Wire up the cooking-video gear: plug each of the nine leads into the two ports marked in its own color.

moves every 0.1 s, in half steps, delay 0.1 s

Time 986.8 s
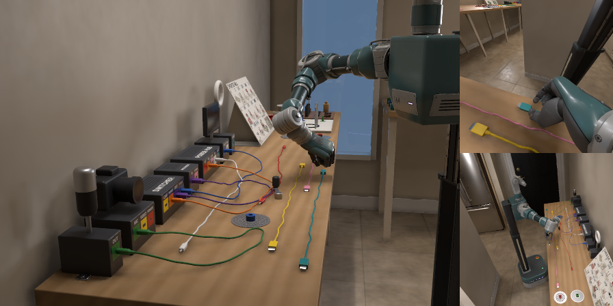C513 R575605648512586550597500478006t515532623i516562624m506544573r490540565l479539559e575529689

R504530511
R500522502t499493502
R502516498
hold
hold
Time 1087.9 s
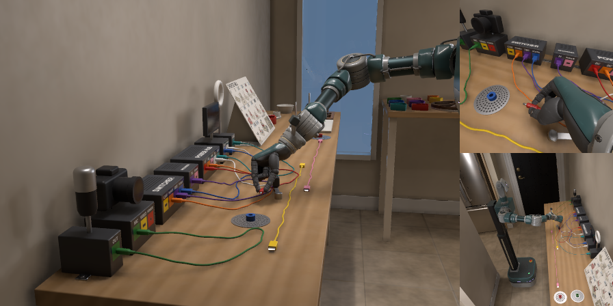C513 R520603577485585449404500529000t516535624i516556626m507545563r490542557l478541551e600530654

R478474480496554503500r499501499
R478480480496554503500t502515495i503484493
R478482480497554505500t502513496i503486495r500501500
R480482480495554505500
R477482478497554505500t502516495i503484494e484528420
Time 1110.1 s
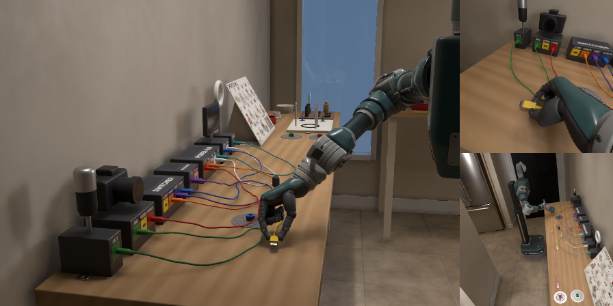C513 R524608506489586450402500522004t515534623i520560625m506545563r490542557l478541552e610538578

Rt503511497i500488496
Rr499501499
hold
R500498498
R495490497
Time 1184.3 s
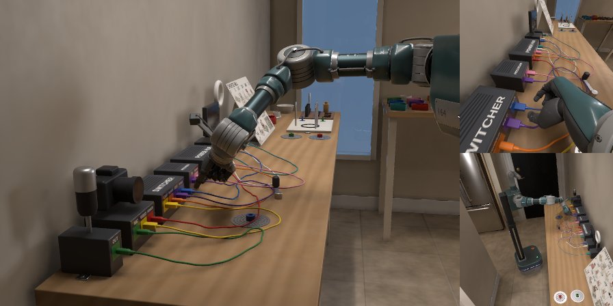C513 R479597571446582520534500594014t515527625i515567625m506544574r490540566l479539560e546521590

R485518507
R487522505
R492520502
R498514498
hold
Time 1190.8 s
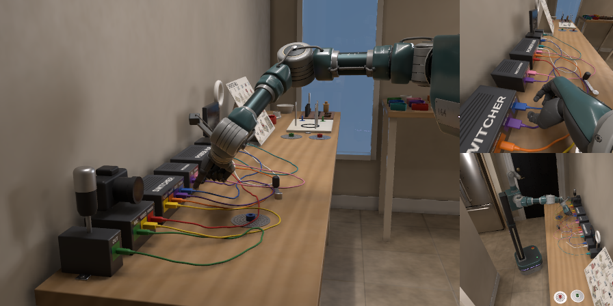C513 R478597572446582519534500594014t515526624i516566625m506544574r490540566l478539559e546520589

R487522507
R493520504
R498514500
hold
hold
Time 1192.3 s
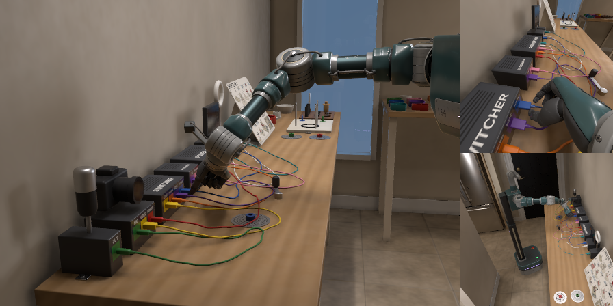C513 R475602573446582519534500594007t515532625i516563625m506543574r490540566l478539559e545523587

Rt500505500i500496500
Ri500496500
Rt501505498i501496499
Rt502515495i503486495m500500497r500500498l500500498
Ri502487495r500500497l501500497
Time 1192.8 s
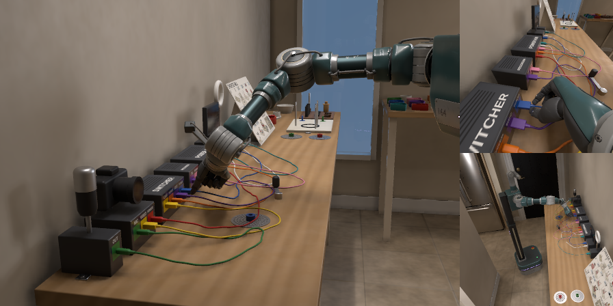C513 R476602573446582519533500594000t515537624i516557625m506543574r490540566l478539559e545523587

Rt500506498i500494498m500500497
Rt501504499i500497499m500500497r500500497l501501497
R500498498m500500497r500500497
Rm500500497l500500498
Rm500500497r500501498l500501498
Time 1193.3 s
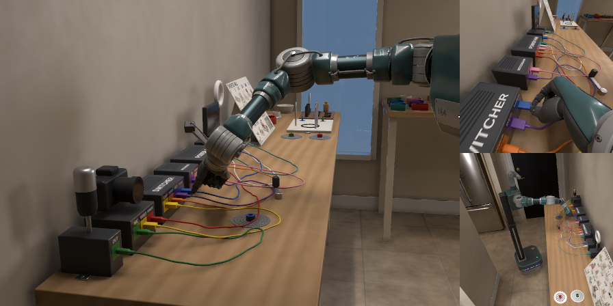C513 R475602573446582519533500594000t515541624i517554624m506544570r490540562l479540555e545523587

Rr500501498
R500498498
R495498497r500501499
R491498496t501504499
R487498494
R481498496500500502500r500500501l500500501
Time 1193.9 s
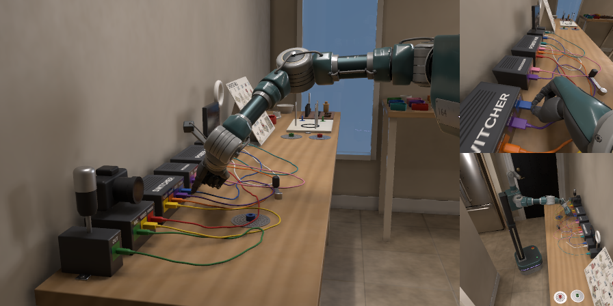C513 R475602573446582519534500594000t514542623i517554624m506544567r490541559l479541553e545524586

R475498499m500500501
R474498501
R474500503
hold
hold
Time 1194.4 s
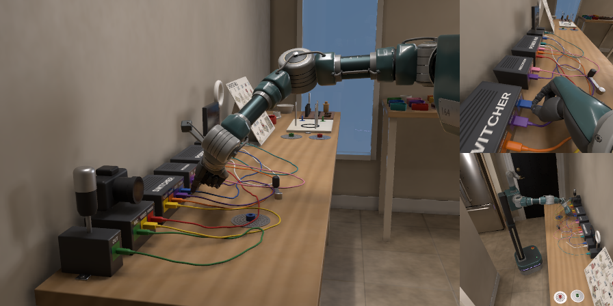C513 R475601572447583520535500594000t514544623i516557625m506544568r490541560l478541554e545524584

R478500504t501499500i501495499r500500501l501499501
R482500504501498504500t501492501i500502500m500500502r500500502l501499502
R489500504t500483502i499510501l500498503
R495498503t500482502i499512501m500500502r500500502l500498503
R501492504t500486501i499513501m500500502r500500502
R509486504t500494500i499511501m500500502l500500502
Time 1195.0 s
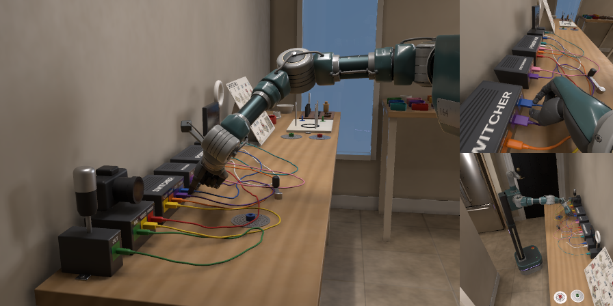C513 R474601571447583519534500594008t515530624i515562625m506544570r490541562l479539557e544524585

R525478495t501495500i500506500m500500502r499500502
R536466489500498500500t500498500i500500499m500500502
R550458486500496498500t500499500i500497500m500500502r500500502
R562454484500496498500t500501500i500497500r500499501
R576454481499494496500t500501500r500499501e517462535
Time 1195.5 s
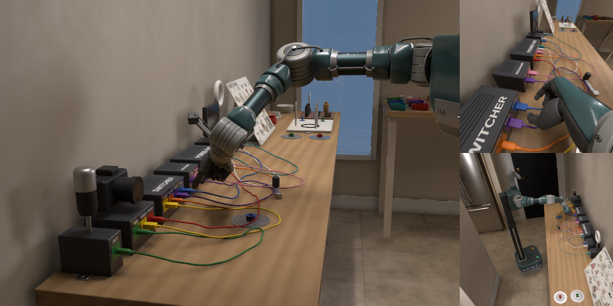C513 R480595571446582519533500594019t515523624i515571625m506544573r490541565l478539559e546519590

R584454479499492496500m500500501e519460535
R589454478499492494500
R591454478499492494500
R583458477499492494500
R572464482499492496500
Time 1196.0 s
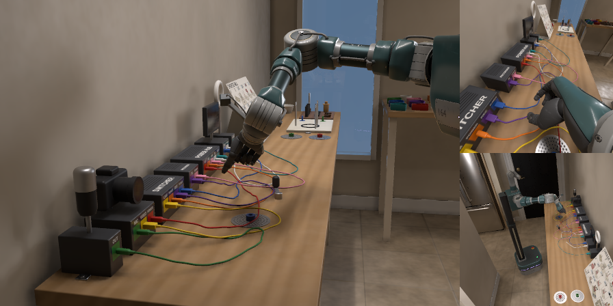C513 R500584566448584514526500596018t515524624i515570626m506544574r490540566l478539559e551510599

R552476486499496496500
R533484489500498498500
R517492495
hold
hold
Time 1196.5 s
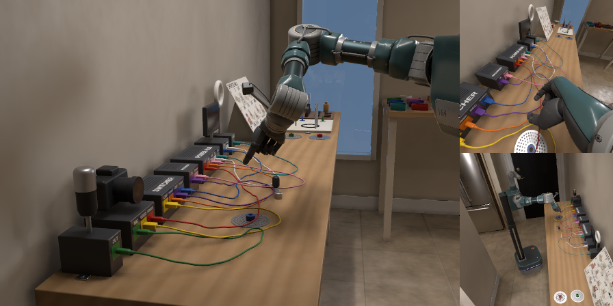C513 R512578563449585511522500597018t515524624i515570626m506544574r490540566l478539559e554507602

hold
hold
hold
R501500496
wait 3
R504500499
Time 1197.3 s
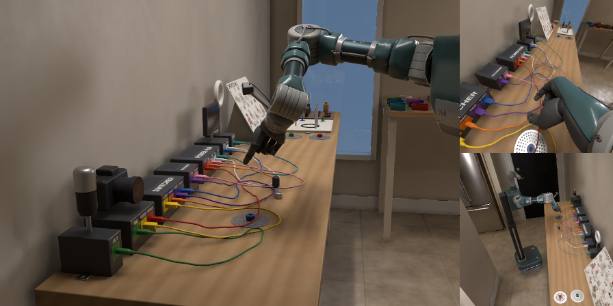C513 R512578563449585512523500597018t515524624i515570626m506544574r490540566l478539559e553507602

hold
hold
hold
hold
hold
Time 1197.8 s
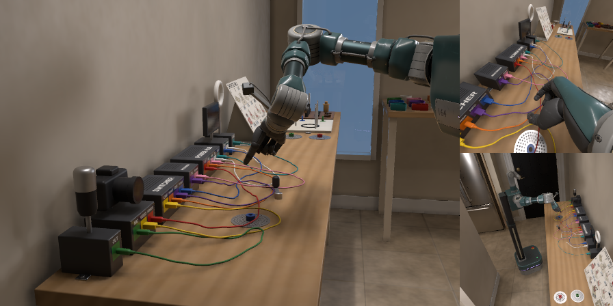C513 R512578563449585512523500597018t515524624i515570626m506544574r490540566l478539559e553507602

hold
hold
hold
hold
hold
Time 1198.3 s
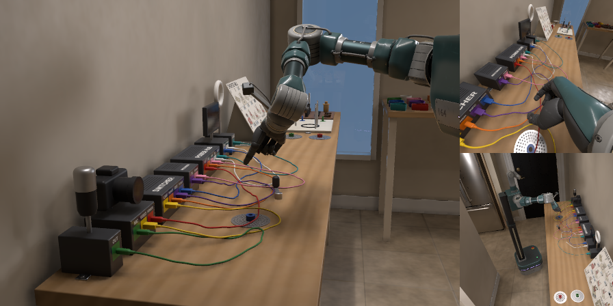C513 R512578563449585512523500597018t515524624i515570626m506544574r490540566l478539559e553507602

done
